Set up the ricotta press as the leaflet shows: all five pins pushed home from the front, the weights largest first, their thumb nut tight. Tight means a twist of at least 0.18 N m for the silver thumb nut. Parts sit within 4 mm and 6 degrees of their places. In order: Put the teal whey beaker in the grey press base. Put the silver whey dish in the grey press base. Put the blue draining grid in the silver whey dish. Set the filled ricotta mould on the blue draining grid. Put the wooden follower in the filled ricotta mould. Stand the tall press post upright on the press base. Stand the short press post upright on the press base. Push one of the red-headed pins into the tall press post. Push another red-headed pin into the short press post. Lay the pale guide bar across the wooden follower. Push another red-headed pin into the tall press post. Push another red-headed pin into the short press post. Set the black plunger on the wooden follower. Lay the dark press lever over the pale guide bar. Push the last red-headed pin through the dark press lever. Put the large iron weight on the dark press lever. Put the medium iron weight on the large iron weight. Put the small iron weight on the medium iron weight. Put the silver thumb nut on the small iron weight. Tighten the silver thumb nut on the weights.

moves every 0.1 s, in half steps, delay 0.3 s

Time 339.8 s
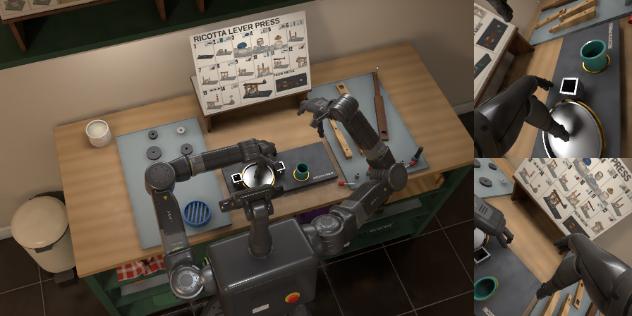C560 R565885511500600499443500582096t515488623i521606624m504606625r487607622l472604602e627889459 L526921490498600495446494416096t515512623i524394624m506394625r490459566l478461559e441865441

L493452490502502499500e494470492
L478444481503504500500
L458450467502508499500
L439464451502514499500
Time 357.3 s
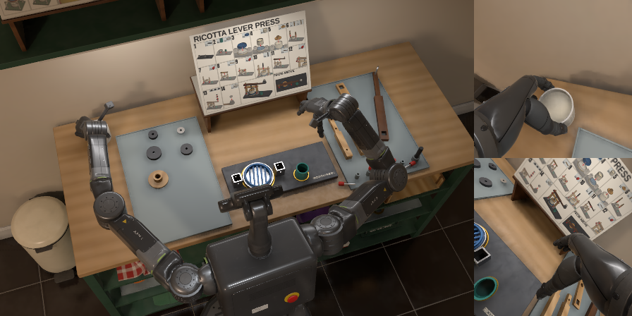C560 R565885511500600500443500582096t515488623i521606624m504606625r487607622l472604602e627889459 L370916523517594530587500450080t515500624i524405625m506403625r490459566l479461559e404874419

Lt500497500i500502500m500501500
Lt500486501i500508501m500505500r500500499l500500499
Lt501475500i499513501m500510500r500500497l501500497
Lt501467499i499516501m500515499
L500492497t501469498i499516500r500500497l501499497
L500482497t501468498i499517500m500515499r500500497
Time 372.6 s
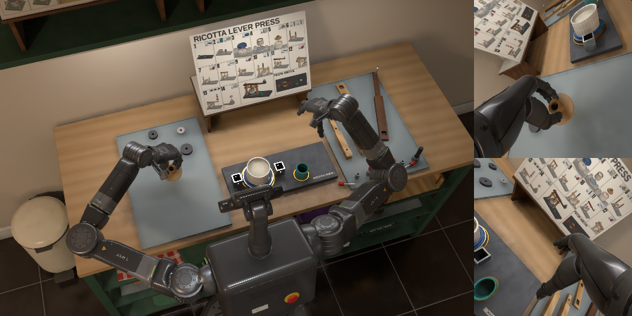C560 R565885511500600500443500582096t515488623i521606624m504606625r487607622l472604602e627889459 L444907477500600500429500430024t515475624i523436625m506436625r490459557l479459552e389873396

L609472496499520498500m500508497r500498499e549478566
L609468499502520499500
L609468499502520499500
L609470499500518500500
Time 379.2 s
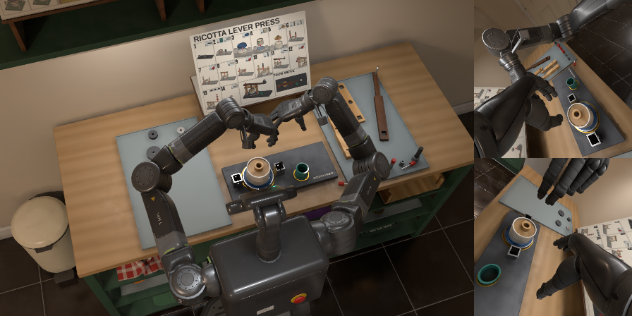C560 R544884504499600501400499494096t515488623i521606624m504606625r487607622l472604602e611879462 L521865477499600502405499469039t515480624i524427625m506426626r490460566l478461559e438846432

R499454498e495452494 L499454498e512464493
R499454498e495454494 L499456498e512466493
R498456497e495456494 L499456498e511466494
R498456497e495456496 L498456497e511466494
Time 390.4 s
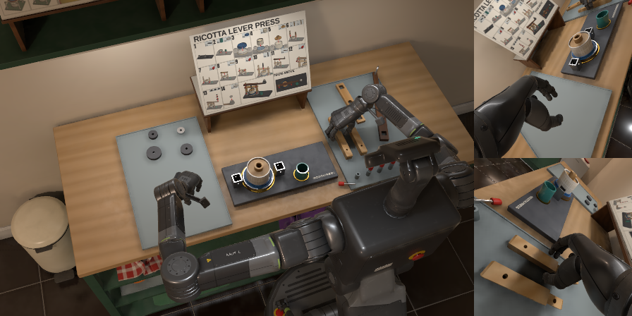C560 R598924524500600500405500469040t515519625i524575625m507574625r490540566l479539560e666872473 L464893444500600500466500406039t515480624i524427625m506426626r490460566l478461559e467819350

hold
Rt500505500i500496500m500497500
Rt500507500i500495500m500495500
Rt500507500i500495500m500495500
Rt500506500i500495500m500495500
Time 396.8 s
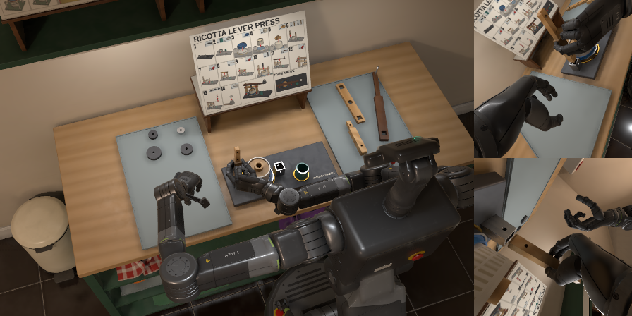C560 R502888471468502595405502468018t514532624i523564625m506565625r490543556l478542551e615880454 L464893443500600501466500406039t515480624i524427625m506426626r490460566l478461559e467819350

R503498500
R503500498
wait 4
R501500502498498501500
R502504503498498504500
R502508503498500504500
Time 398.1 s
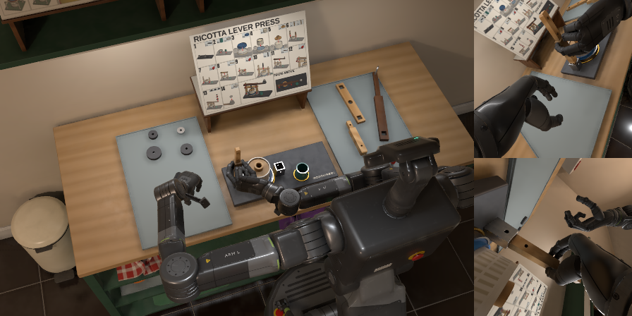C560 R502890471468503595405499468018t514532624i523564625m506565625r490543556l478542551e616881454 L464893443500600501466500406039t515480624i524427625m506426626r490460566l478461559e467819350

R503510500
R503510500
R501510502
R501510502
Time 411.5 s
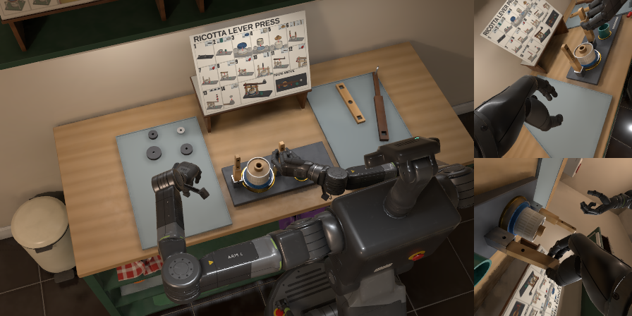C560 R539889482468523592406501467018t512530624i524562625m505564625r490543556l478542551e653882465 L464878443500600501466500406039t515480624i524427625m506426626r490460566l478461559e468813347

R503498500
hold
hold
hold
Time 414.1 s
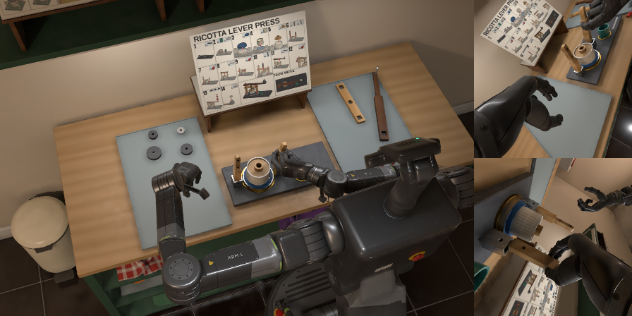C560 R539889482468519593405494468018t515530624i523563625m508562624r490543556l478542551e654885461 L464878443500600501466501406039t515480624i524427625m506426626r490460566l478461559e468813347

R504496502499500496500
R504492502498502491500
R502490503498502487500
R500492500498502484500
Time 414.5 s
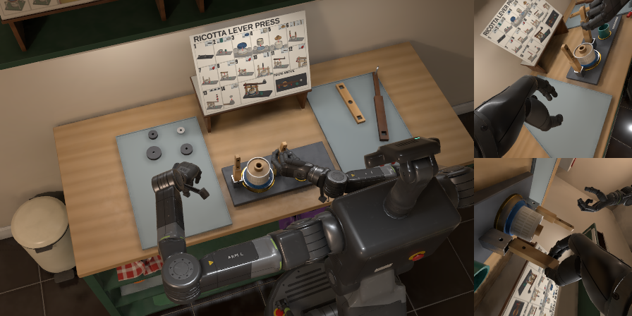C560 R539889482468519593405495468018t515530624i523563625m508562624r490543556l478542551e654885461 L464878443500600501466500406039t515480624i524427625m506426626r490460566l478461559e468813347

R501496502498502487500
R503498500
hold
hold
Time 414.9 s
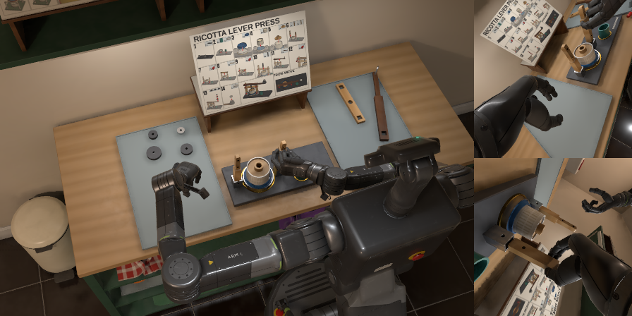C560 R540888482471523593405504470018t515530624i523563625m508562624r490543556l478542551e652883464 L464878443500600501466500406039t515480624i524427625m506426626r490460566l478461559e468813347

hold
R500500500m498486494
R500502500501498502500
R500506500
R501510502
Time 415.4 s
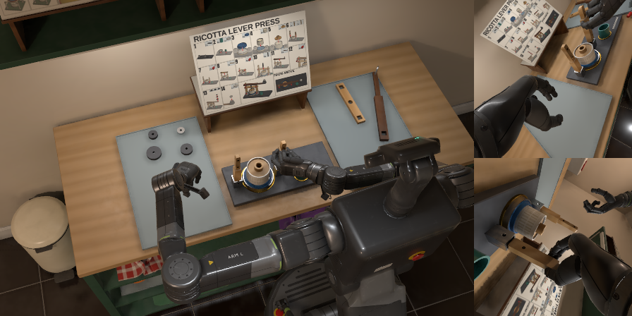C560 R540888482472524593405505470018t515530624i523563625m508562624r490543556l478542551e651882465 L464878443500600501466500406039t515480624i524427625m506426626r490460566l478461559e468813347

R502510499
R502510499
R503510500
R501510502
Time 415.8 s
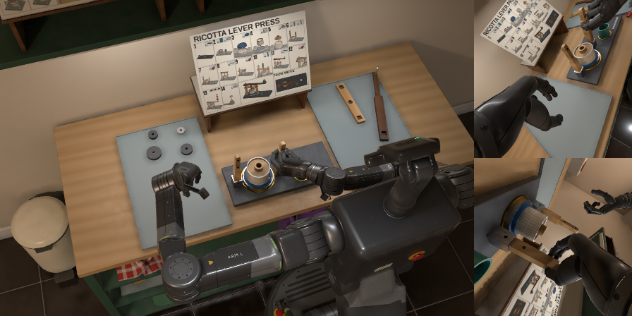C560 R539890483471524593405504469018t515530624i523563625m507562625r490543556l478542551e651883464 L464878443500600501466500406039t515480624i524427625m506426626r490460566l478461559e468813347

R501510502
R501510502
R503510500
R503510500
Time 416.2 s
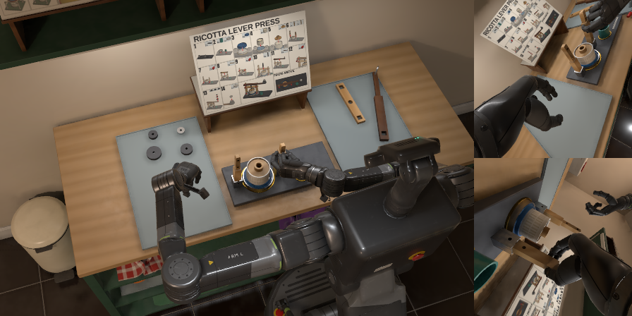C560 R539892482471524593405504469018t515530624i523563625m507562625r490543556l478542551e652883463 L464878443500600501466500406039t515480624i524427625m506426626r490460566l478461559e468813347

R503510500
R503510500
R503510500
R501510502
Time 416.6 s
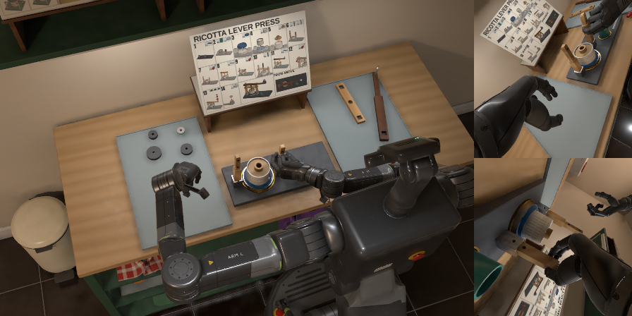C560 R539894482471524593405504469018t515530624i523563625m507562625r490543556l478542551e652884462 L464878443500600501466500406039t515480624i524427625m506426626r490460566l478461559e468813347

R501510502
R500510500
R502510499
R503510500
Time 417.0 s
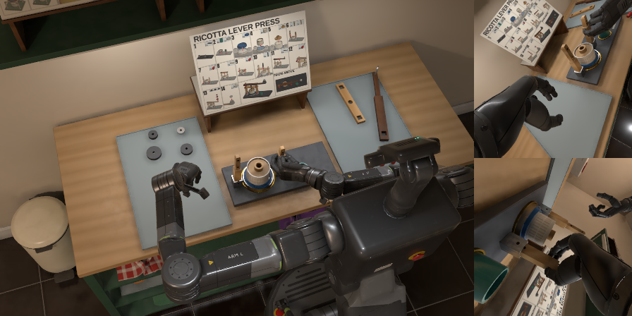C560 R539897482471524593405504469018t515530624i523563625m507562625r490543556l478542551e652885461 L464878443500600501466500406039t515480624i524427625m506426626r490460566l478461559e468813347

R503510500
R501508502
R501506502
hold
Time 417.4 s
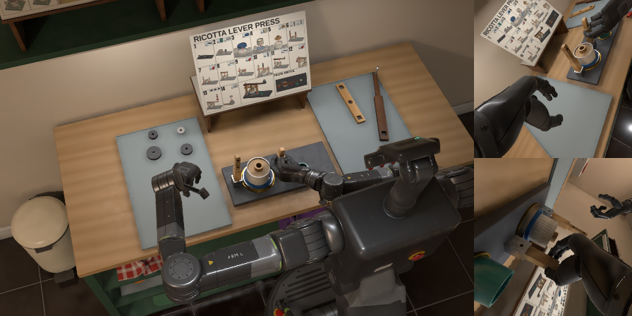C560 R539899482471524593405504469018t515530624i523563625m507562625r490543556l478542551e653886460 L464878443500600501466500406039t515480624i524427625m506426626r490460566l478461559e468813347

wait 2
Lt500503500i499495501m500504498
Lt500513501i497485502m499518487
Lt500524501i495477501m499529467
Lt501527499i495476498m500523459
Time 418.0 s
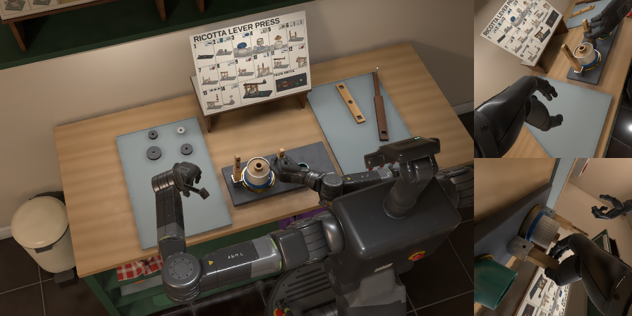C560 R539900482471524593405504469018t515530624i523563625m507562625r490543556l478542551e653886460 L464878443500600501466500406039t515480624i524427625m506426626r490460566l478461559e468813347

Lt501519497i495484496m501510466
Rt503534485i498482493 Li496492497m501502485
Lm501501494
Lm500500497
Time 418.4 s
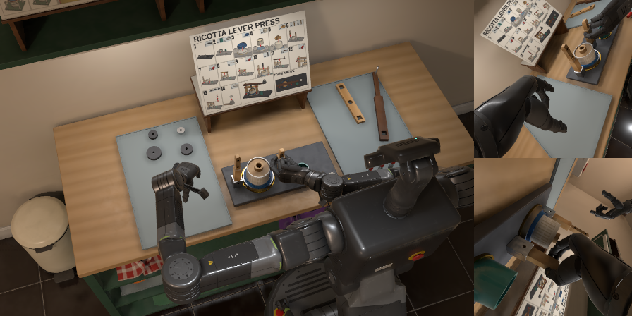C560 R539900482471524593405504469018t515530624i523563625m507562625r490543556l478542551e653886460 L464878443500600501466500406060t515503625i519402626m505455593r490460566l478461559e468813347

Rt503526490i498486495m499489495 Lt500498501i500503501
Rt501509498i499495499m500496499 Lt500492501i500509501
Rt500499500i500501500m500501500 Lt500488501i500512500
Rt500499500i500501500m500501500 Lt500487501i500511500
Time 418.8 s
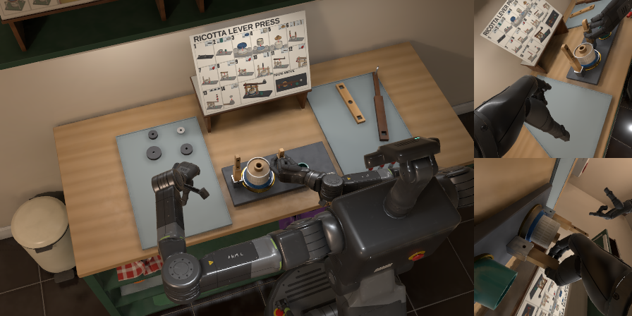C560 R539900482471524593405504469018t515530624i524563625m507563625r490543556l478542551e653886460 L464878443500600501466500406071t515512623i515396624m506457576r490460566l478461559e468813347

Rt500499500i500502500m500502500 Li500510500
Rt500499500i500502500m500502500 Li500513500
Rt500495500i500506500m500505500r500499501l500499501 Lt500497498i500511500
Rt500493500i500507500m500507500r500500503 Lt500492499i500511500
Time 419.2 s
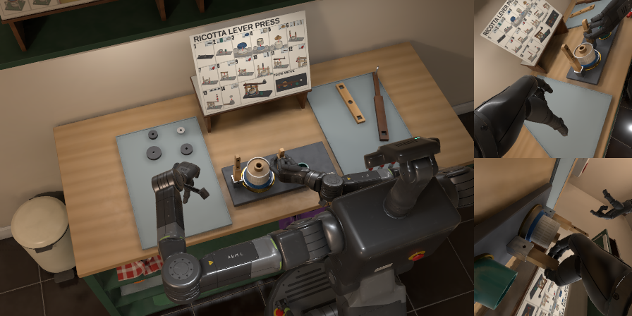C560 R539900482471524593405504469022t515527625i524565625m507564625r490543556l478542551e653886460 L464878443500600501466500406053t515501626i515409625m506456574r490460566l478461559e468813347

Rt500495500i500505500r500499505l500499504 Lt500489500i500505500
Rr500497505l501499503 Lt500488500i500506500
Rm499501500r500498505l501499506 Lt500489500
Rr500499504 Lt500499500i500502500
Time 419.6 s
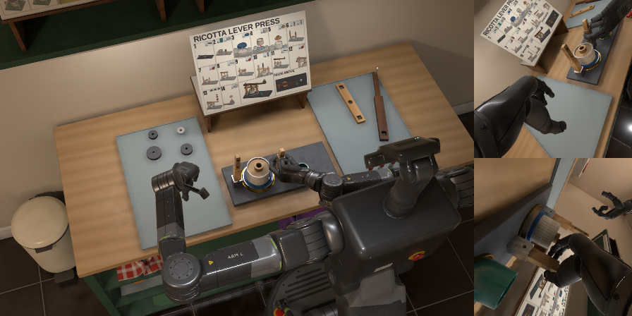C560 R539900482471524593405504469032t515523625i524570625m507569625r490543557l478541551e653886460 L464878443500600501466500406038t516493624i515424626m506456574r490460566l478461559e468813347

Rr500500502l500499504 Lt500497500i500507499m500500499r500500499
Rr500500502l500500502 Lt499499500i499501500m501500500r500500501
Lt499495500
Lt500495499i500502499r500500501
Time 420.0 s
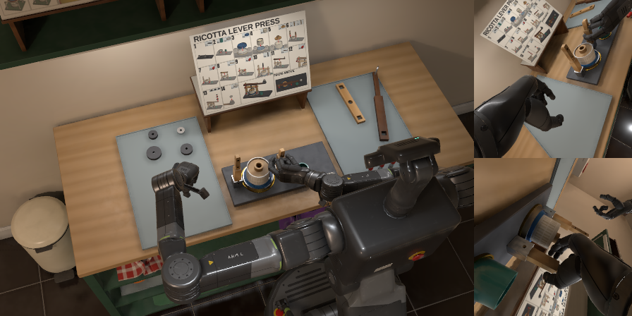C560 R539900482471524593405504469037t515521624i524572625m506572625r490540564l479539557e653886460 L464878443500600501466500406023t516481624i515429626m506457574r490460566l478461559e468813347

Lt500497500i500499500m499500500
Li500499500
L504498502
L516500505
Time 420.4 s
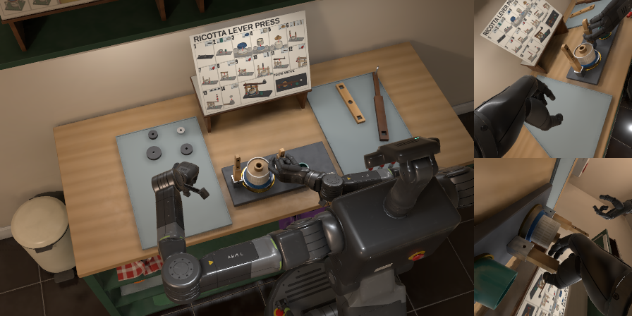C560 R539900482471524593405504469037t515521625i524572625m506572625r490540566l478539559e653886460 L464878443500600501466500406018t515477624i515432625m507457574r490460567l478461559e468813347

R502498499 L533506508499498498500
R504496492 L561512515
R508494481 L584516520498496497500
R519490466498500501500e508504494 L602520524499496496500
R529486456494500502500 L608522524498496494500
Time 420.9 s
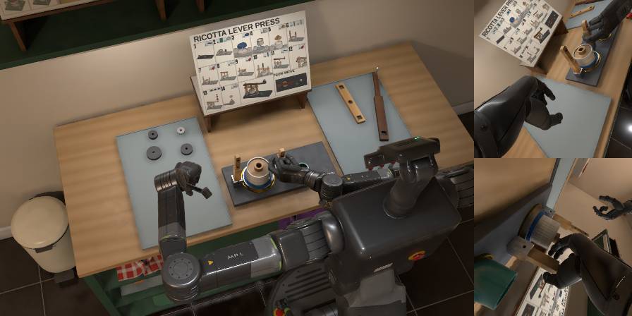C560 R539900482471524593405504469037t515521625i524572625m506572625r490540566l478539559e653886460 L467878444500600500467500406018t515477624i515430625m506457574r490460567l478461559e468814348

R545482459484500502500 L608522524498496494500
R559482471477502502500 L609522526498494494500
R568484494470504503500 L608522524
R573488511465504503500 L609522526498496497500
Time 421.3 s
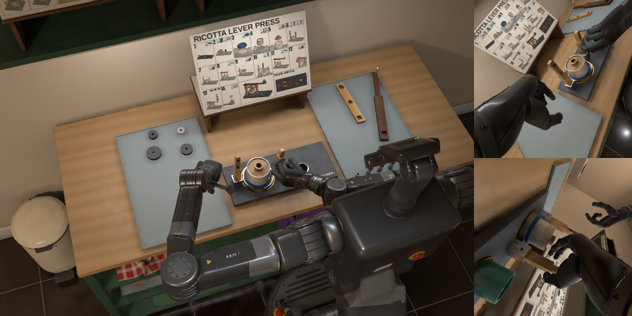C560 R542898476471525592405503469037t515521625i524572625m506572625r490540566l478539559e655887458 L485882448503600499469500405018t515477624i515430625m506457574r490460567l478461559e467820351

R573490521462502506500 L606522526496496495500
R571492525462502506500 L607522527498494494500
R569492526461504504500 L606524526498494494500
R569492526461504504500e577440523 L608524524499496496500
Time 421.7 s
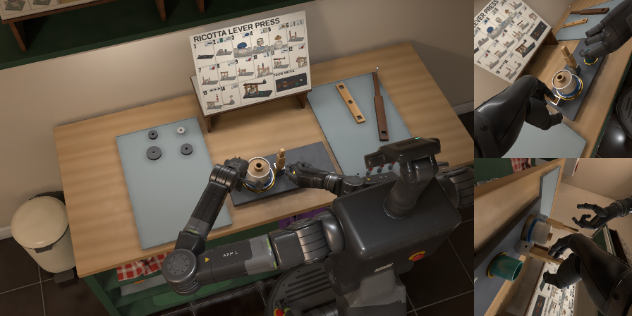C560 R555896473472542586404496471037t515521625i524572625m506572625r490540566l478539559e667884459 L507887453506600498472500404018t515477624i515430625m506457574r490460567l478461559e467836360

R569492526461502504500 L608522524498496497500
R569492526462502503500 L608522524498496497500
R569492526462504503500 L608522524498496494500
R568492524462504506500 L608524524498496494500
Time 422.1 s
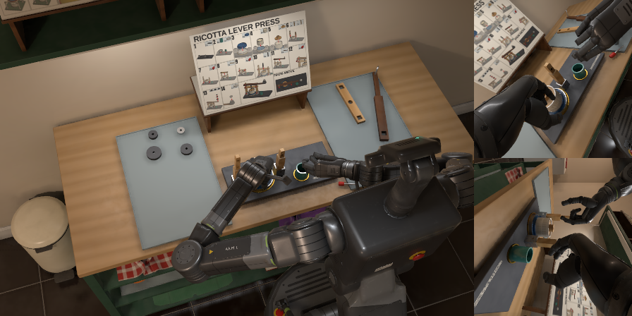C560 R569896478471563572404485475037t515521625i524572625m506572625r490540566l478539559e682875463 L528892458510599496475499403018t515477624i515430625m506457574r490460567l478461559e472854374

R567492523462502506500 L607522523498496494500
R568492524461502504500 L607522523499494496500
R568494524461502504500 L607522523499494496500e579548566
R565496524462502503500 L602522524498496497500
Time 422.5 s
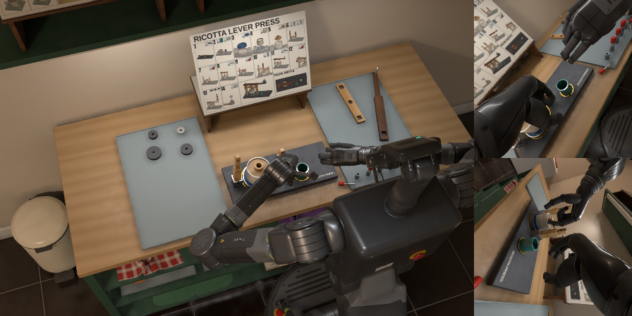C560 R581895482471577556404478481037t515521625i524572625m506572625r490540566l478539559e698860465 L548896463513599495478498403018t515477624i515430625m506457574r490460567l478461559e483870389

R557494523467502502500 L588520522498498497500
R547494520472504503500e525432497 L575516517499498496500
R542496516472504503500e520448493 L564516512499496496500
R544496515474502502500e521466484 L558518511499496496500
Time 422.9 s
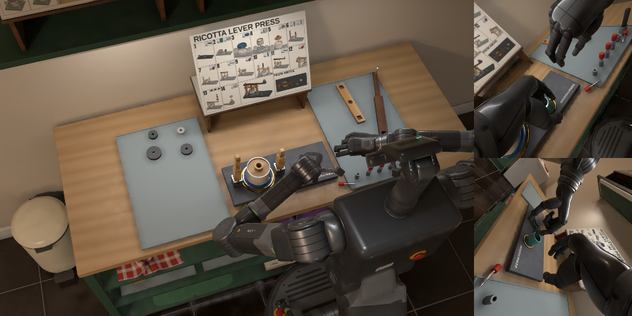C560 R597894486469590532405470490037t515521625i524572625m506572625r490540566l478539559e710843464 L572902469517598494481497402018t515477624i515430625m506457574r490460567l478461559e499880403

R546496515472502503500e519490476 L556522511
R548496517472502503500 L553524511500498497500
R553496518471502504500 L543532508500498497500
R557496520468502504500 L529542506
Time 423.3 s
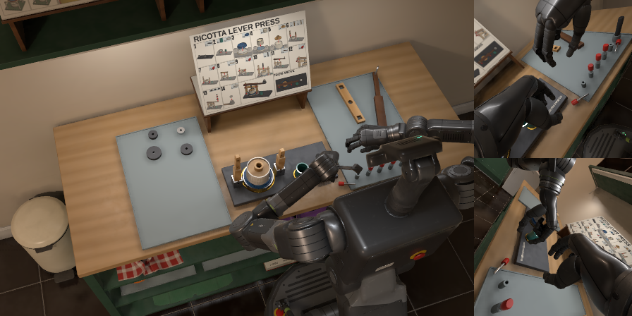C560 R606894490468593515405467499037t515521625i524572625m506572625r490540566l478539559e714832462 L586906472519598493483496401018t515477624i515430625m506457574r490460567l478461559e511885408

R549496516472502503500 L514538502
R531494512481500502500 L503526500
R515496506491500502500 L497512500
R504498502496500501500
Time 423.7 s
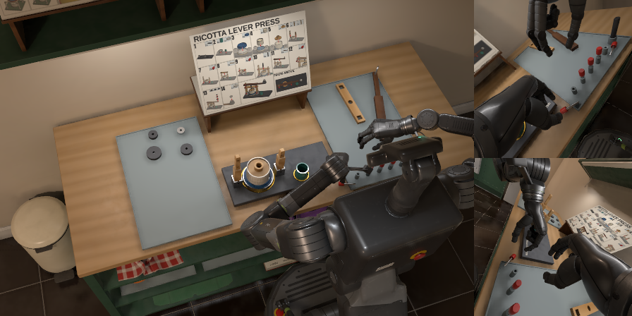C560 R617893493465594497406466507037t515521625i524572625m506572625r490540566l478539559e718831457 L596912474521598493484496401018t515477624i515430625m506457574r490460567l478461559e519888410

hold
hold
hold
hold
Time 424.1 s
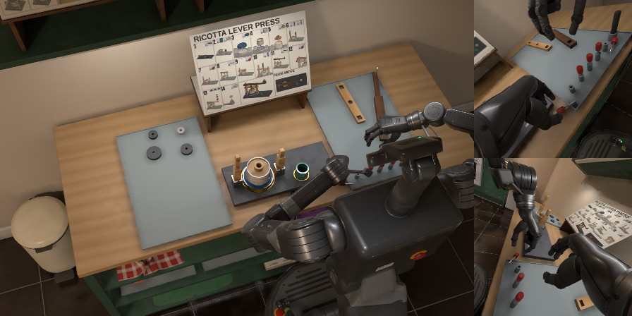C560 R622893495464593489407465510037t515521625i524572625m506572625r490540566l478539559e719831456 L596916474521598493484496401018t515477624i515430625m506457574r490460567l478461559e519888408

hold
R495498496 L494500499
R493498498
hold
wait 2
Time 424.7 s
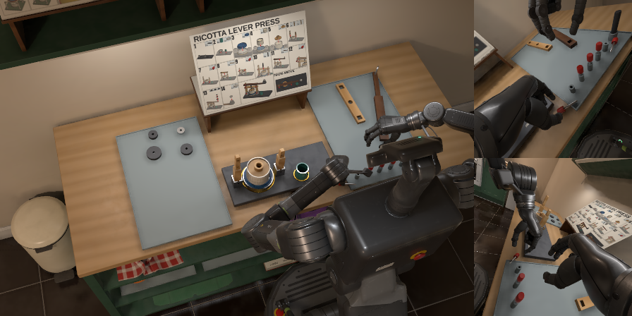C560 R622893494464593488407465510037t515521625i524572625m506572625r490540566l478539559e719831456 L596916474521598493484496401018t515477624i515430625m506457574r490460567l478461559e519888408

L499506498502500499500
L500516497504498499500
L499528496506498498500
L499532496506498498500
L498534497504498499500
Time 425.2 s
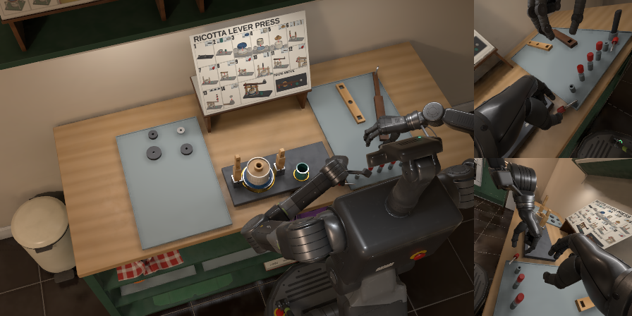C560 R621893494464593488407465510037t515521625i524572625m506572625r490540566l478539559e718831456 L596917474521598494485497401018t515477624i515430625m506457574r490460567l478461559e519889408

L499530498
L499524498
L497516500
L497510500
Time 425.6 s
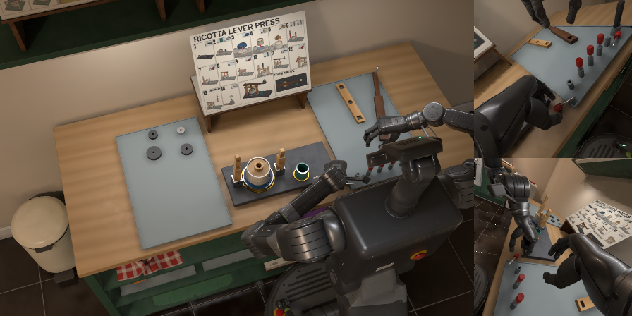C560 R621893494464593489407465510037t515521625i524572625m506572625r490540566l478539559e718831456 L596923474522598497486501401018t515477624i515430625m506457574r490460567l478461559e519890403

hold
hold
Lt500497500i500503500
Lt500495500i500505500
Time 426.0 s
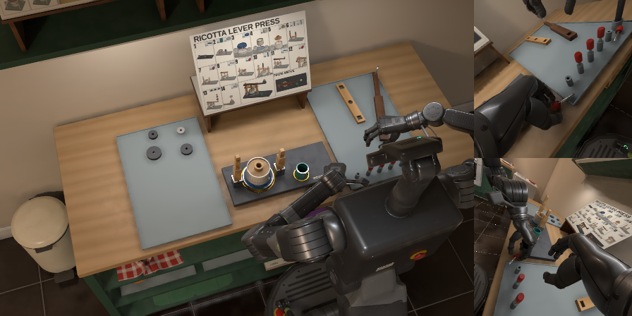C560 R621893494464593488407465510037t515521625i524572625m506572625r490540566l478539559e718831456 L596927474522598498486501401018t515477624i515430625m506457574r490460567l478461559e519891402

Lt500495500
Lt500495500i500505500
Lt500495500i500505500
Lt500495500i500505500
Lt500495500i501505500
Lt500495500i501505500
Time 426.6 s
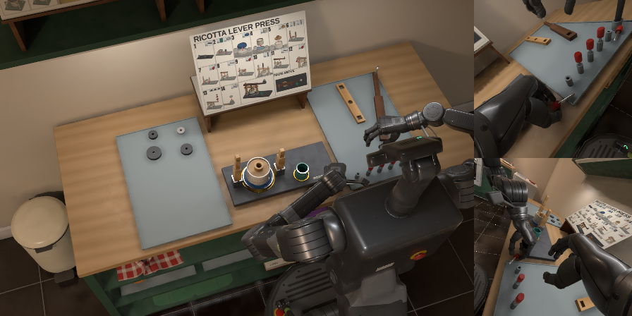C560 R621893494464593489407465510037t515521625i524572625m506572625r490540566l478539559e718831456 L596927474522598498486501401011t515472625i515435625m506457574r490460567l478461559e519891402

Lt500499499i500502499
Lt500490496i501510496m500500499r500500498l501500499
Lt502480492i503519492m500500497r500500497l501500497
Lt503474490i505524490r500500497
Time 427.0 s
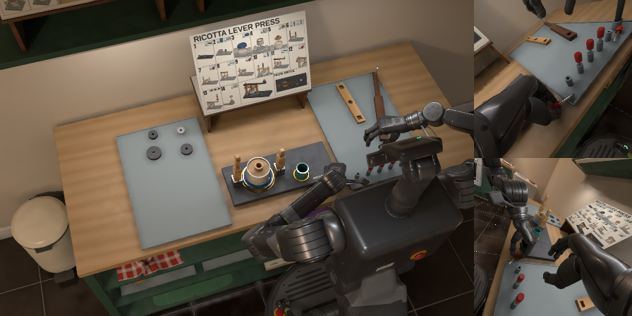C560 R621893494464593489407465510037t515521625i524572625m506572625r490540566l478539559e718831456 L596927474522598498486501401005t515468625i516439626m506457574r490460567l478461559e519891402

L500496500t502482494i503517494m500500497r500500497l501500497
L497488500t501489497i502510497m500500497r500500497
L497476500m500500497r500500497l501499498
L489458498498496497500m500500497r500500497l500500498e490492513
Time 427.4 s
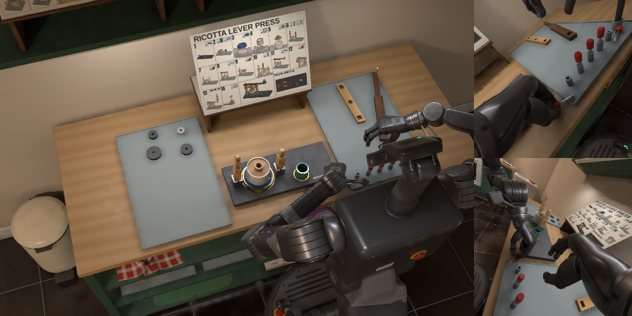C560 R621893494464593488407465510037t515521625i524572625m506572625r490540566l478539559e718831456 L596927474522598498486501401002t515466624i516441625m506457572r490460564l479461557e519891402

L481446494494490495500m500500497l500500498e486490511
L464446489490482493500m500500497r500499497l500500498
L451458484487476490500
L441474481482470486500t502489497m500500497l500499499
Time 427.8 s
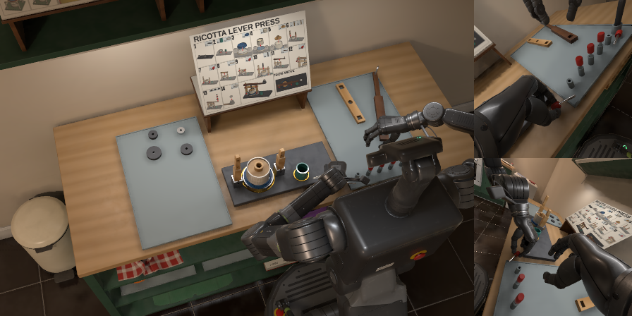C560 R621893494464593488407465510037t515521625i524572625m506572625r490540566l478539559e718831456 L595923474523597498487501401003t515467624i516441625m506456568r490460560l479460554e518890403

L437486479481468484500t502486495i502513495r499499498l500499499
L438492481481468484500t502483494i502515494m500499498l500499499
L438494481482468486500t502489497i501510497r500499499l500499499
L438494481480468487500r500498499
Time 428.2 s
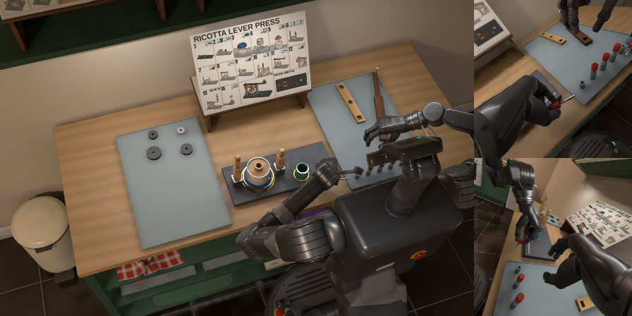C560 R621893494464593488407465510037t515521625i524572625m506572625r490540566l478539559e718831456 L588915471529596494500494400003t515467624i516441625m506456565r490459558l479460552e514890400

L437496479479468486500i502511496l500499500
L437496479481466484500
L437498479482466486500e474494465
L437498479482468486500
